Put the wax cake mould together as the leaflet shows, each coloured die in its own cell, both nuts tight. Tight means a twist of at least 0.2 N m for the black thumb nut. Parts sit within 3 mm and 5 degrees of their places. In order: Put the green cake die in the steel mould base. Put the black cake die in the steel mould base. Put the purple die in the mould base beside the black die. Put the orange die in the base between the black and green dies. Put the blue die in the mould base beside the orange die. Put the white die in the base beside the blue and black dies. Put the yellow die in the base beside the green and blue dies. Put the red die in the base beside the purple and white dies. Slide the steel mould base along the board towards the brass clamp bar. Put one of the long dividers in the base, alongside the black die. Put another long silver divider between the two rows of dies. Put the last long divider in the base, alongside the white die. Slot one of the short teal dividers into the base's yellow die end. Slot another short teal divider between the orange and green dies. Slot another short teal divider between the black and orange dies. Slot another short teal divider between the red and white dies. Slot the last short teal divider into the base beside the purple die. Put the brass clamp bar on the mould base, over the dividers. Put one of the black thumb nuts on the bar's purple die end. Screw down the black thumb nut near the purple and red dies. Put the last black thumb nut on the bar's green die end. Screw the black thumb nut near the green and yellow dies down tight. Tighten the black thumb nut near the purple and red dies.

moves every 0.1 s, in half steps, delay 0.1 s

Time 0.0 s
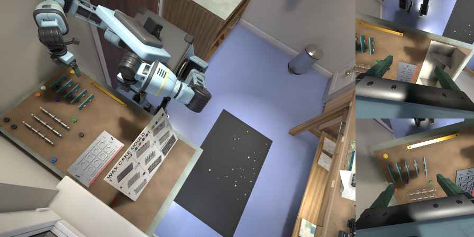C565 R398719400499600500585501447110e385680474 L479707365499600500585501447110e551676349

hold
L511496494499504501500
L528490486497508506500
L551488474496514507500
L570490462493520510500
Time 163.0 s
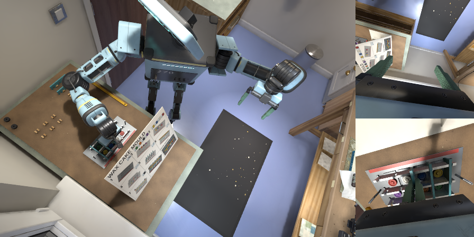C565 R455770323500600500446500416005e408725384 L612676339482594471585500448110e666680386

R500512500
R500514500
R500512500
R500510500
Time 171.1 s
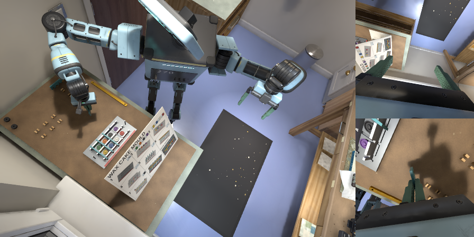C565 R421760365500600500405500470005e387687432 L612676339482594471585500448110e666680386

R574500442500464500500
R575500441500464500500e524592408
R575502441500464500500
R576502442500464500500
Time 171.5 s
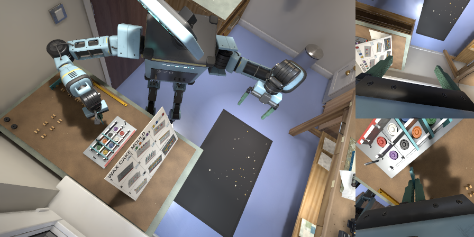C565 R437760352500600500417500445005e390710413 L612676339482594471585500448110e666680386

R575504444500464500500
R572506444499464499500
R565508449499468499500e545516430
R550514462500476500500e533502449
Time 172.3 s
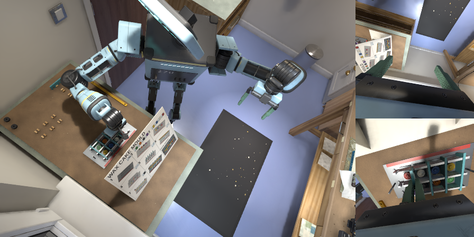C565 R461764333500600500446500416005e406723385 L612677339482594471585500448110e666680386

hold
hold
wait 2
R500502500
R501506499
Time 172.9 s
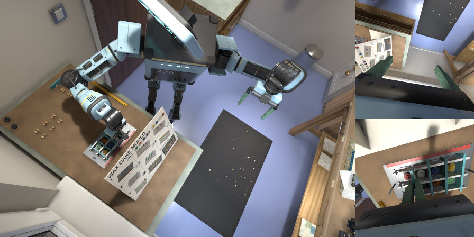C565 R461764333500600500446500416005e406723385 L612676339482594471585500448110e666680386

R503510500
R501510501
R500510500
R500510500
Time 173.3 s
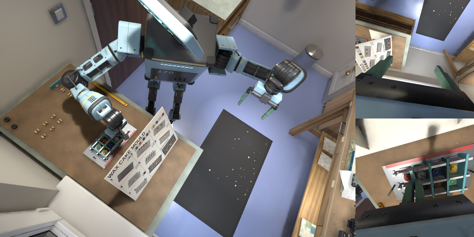C565 R462766333500600500446500416005e406724385 L612676339482594471585500448110e666680386

R500510500
R500512500
R500512500
R500512500
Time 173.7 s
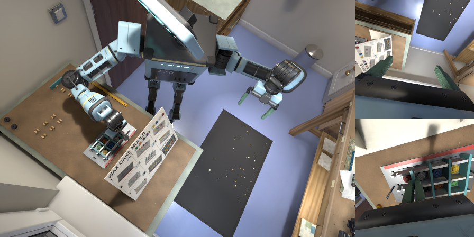C565 R462768333500600500446500416005e406725386 L612676339482594471585500448110e666680386

R500510500
R500510500
R500510500
R500512500
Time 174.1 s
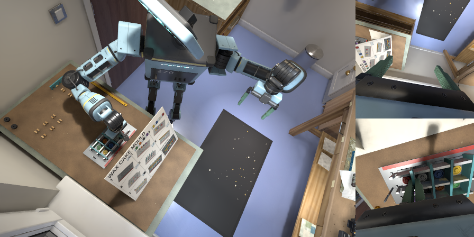C565 R462771333500600500446500416005e406726386 L612676339482594471585500448110e666680386

R500512500
R500510500
R500510500
hold
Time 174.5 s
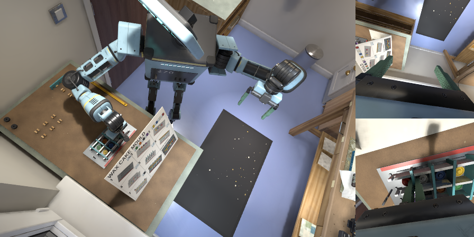C565 R462773333500600500446500416005e406727387 L612676339482594471585500448110e666680386

hold
hold
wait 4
R500500500500500500513
hold
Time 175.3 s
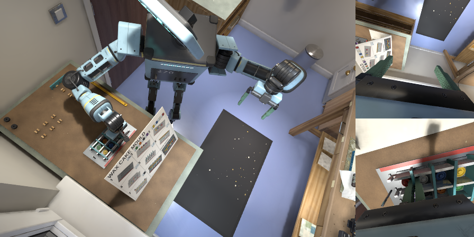C565 R462774333500600500446500416007e406727387 L612676339482594471585500448110e666680386

hold
hold
R499488501
R497464503501502501500
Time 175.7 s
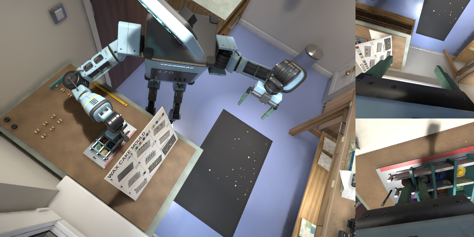C565 R462774333500600500446500416018e406727387 L612676339482594471585500448110e666680386

R477452517501510501518
R448462539500522500500
R425474556500532500500
R417486565500536500500
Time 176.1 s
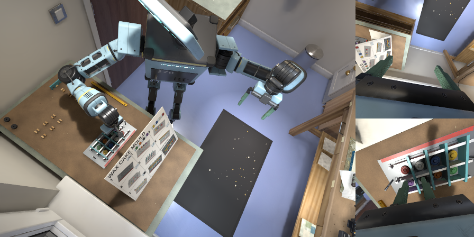C565 R454765339500600500436500423036e402722391 L613677339482594471585500448110e666680386

R417492565500536500500
R418496564500536500500
R417498562500538500500
R415498564501538499500
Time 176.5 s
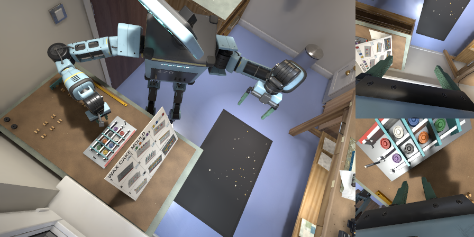C565 R436764353500600500418500443036e390709412 L612676339482594471585500448110e666680386

R417498562501536499500
R417500562500536500500
R415500564500536500500e513410579
R415498564501536501500
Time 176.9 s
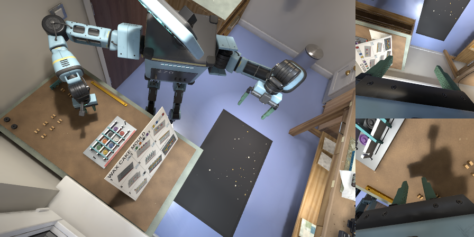C565 R417763367500600500405500468036e387687432 L612676339482594471585500448110e666680386

R415498564500536500500
R415498564500536500500
R415500564500536500500
R415500561500536503500
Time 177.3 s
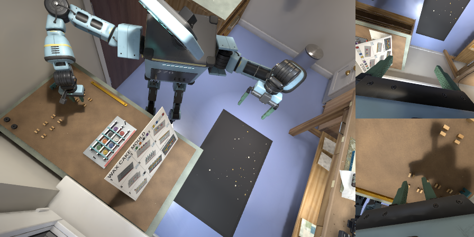C565 R399763381501600500400501495036e392672447 L612676339482594471585500448110e666680386

R415500561500536503500e520476540
R415500564500536500500
R415502564500536500500
R415504564500536500500
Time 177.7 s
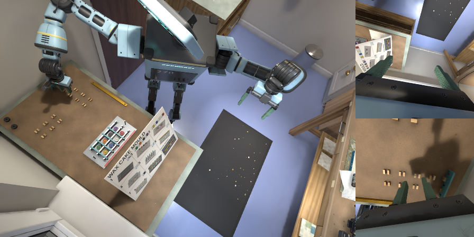C565 R380763395500600500403500523036e397665456 L612676339482594471585500448110e666680386

R420506562500536500500
R422512559500534500500
R436518547501526501500
R458522532501518501500e493518502
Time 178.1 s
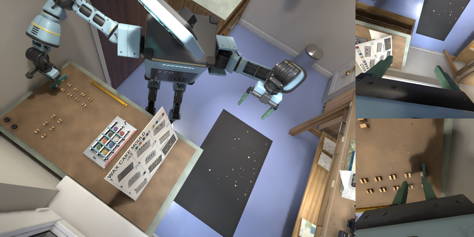C565 R363765408500600500412500548036e399665460 L612676339482594471585500448110e666680386

R477518517500510500500
R492508506
hold
R501500499501500501500
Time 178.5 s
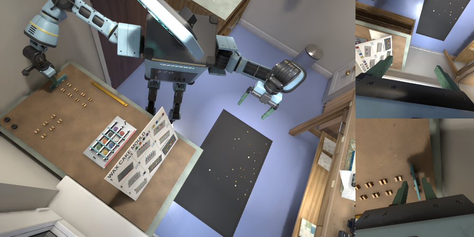C565 R358768412501600500415500553036e398668460 L612676339482594471585500448110e666680386

hold
hold
hold
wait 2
R500512500
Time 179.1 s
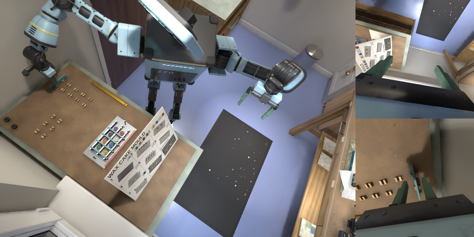C565 R358768411500600501415500553036e398667460 L612676339482594471585500448110e666680386

R500524500499500499500
R500530500
R500530500499500501500
R500526500
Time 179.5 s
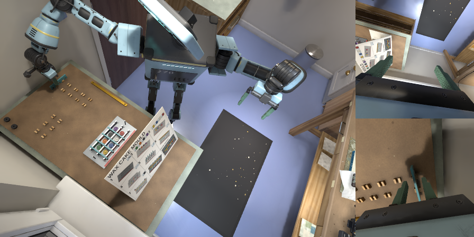C565 R358773411501600500415501553036e396669459 L612676339482594471585500448110e666680386

R500518500
R500508500
hold
hold
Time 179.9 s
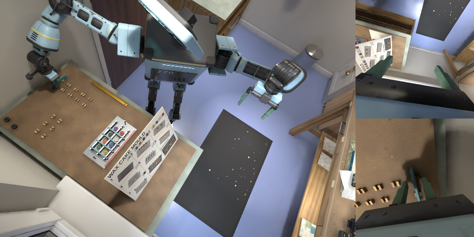C565 R358777411500600500415500553036e395671457 L612676339482594471585500448110e666680386

R500500500500500500464
hold
hold
hold
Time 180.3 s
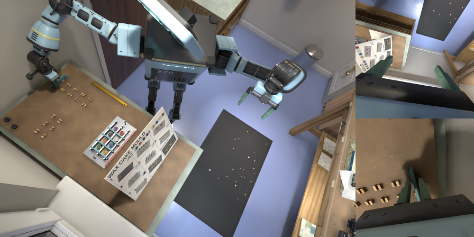C565 R359777411500600500415500553007e395671457 L612676339482594471585500448110e666680386

hold
hold
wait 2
R500484500
R500468500
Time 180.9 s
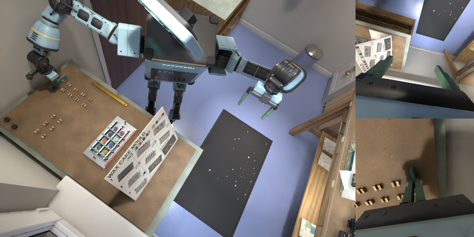C565 R359776411500600500415500553005e395671457 L612676339482594471585500448110e666680386

R500466500
R501472501
R500484500
hold
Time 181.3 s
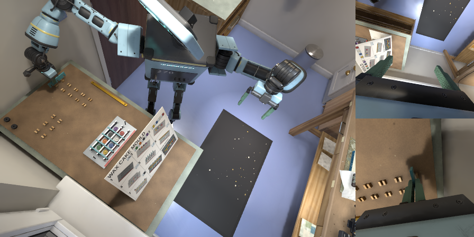C565 R359770411500600499415500553005e397668459 L612676339482594471585500448110e666680386

hold
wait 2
B502503500
B505508500
B508513500
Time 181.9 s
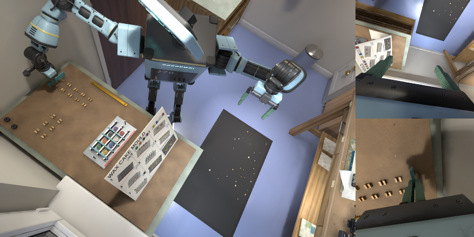C565 R359770411500600499415500553005e398667459 L612676339482594471585500448110e667680386

B511518500
B514523500
B517528500
B519531500
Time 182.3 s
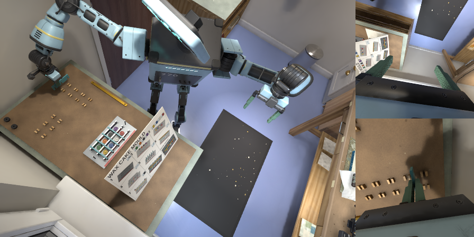C565 R366770406500600499415500553005e405667454 L620676334483594471585500448110e674680381

B521533500
B522535500
B522536500
B522536500
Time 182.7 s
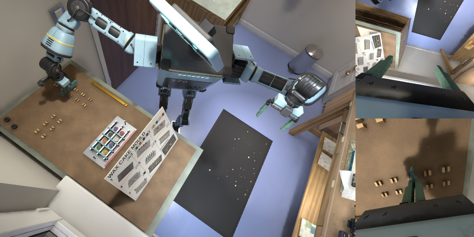C565 R381770397500600500415500553005e419667445 L634676325482594471585500448110e688680372

B522535500
B521533500
B519531500
B517528500
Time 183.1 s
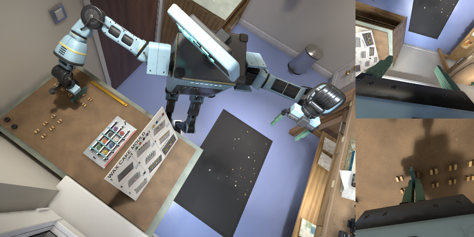C565 R396770387500600500415500553005e435667435 L650677315482594471585500448110e704680362

B515524500
B512519500
B509514500
B506509500
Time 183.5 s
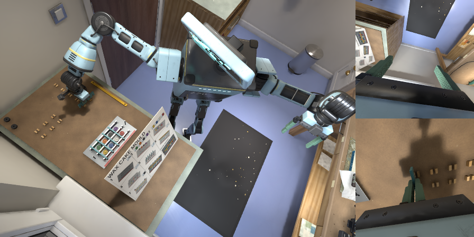C565 R407769380500600500415500553005e445667429 L661677308482594471585500448110e714680355

hold
hold
hold
hold
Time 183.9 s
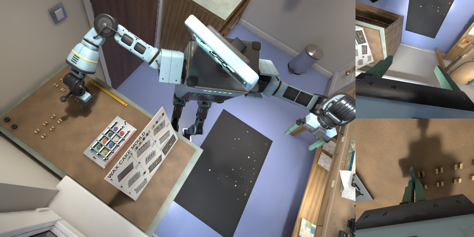C565 R409770379500600500415500553005e448667427 L663677307482594471585500448110e717680354

hold
hold
hold
hold
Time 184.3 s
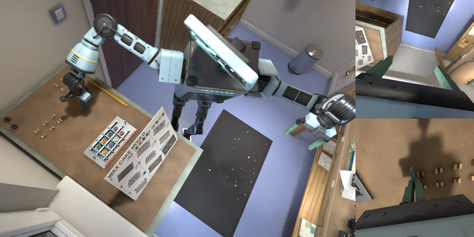C565 R409770379500600500415500553005e448667427 L663677307482594471585500448110e717680354

R510478495500494500500
R521458489500486500500
R534458480500474500500
R544472472500466500500
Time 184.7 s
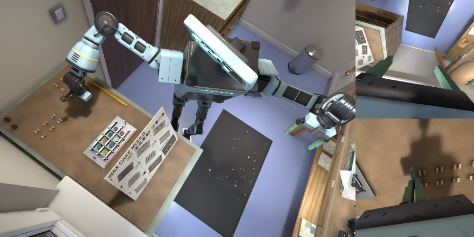C565 R411765378500600499413500549005e449665428 L663676307482594471585500448110e717680354

R549484469500462500500
R549490469500462500500
R552496469500462500500
R552498469501462499500e496506496
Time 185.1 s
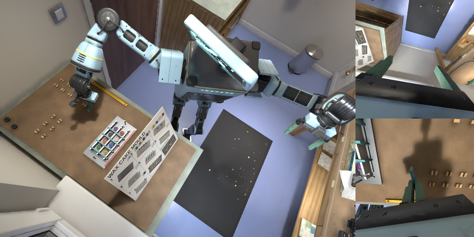C565 R421761371500600499403500523005e451662429 L663676307482594471585500448110e717680354

R552500469501462499500
R549500469500462500500
R549500469500462500500
R551500470500464500500
